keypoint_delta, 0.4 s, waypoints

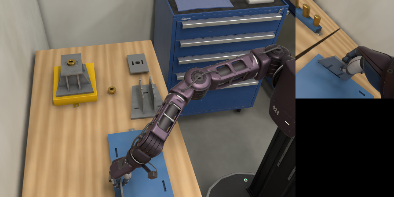R -72 950 545, 0 100 0, -98 0 -18, 1, tips 12 34 104, 19 47 105, 4 47 105, -8 34 51, -17 33 46. Base. Camera 1041, 1 71 70, 100 -2 0

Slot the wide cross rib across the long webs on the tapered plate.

R501482500494500500503500501t502520491i498489495m500490495r500501497l500501497 B500500500
